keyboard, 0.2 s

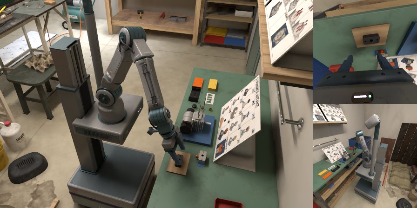R 105 887 731, 41 90 -13, 32 -1 95, 74. Base. Camera 987, 0 63 77, 100 0 0

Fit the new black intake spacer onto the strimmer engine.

> a15 f13 w24 q2
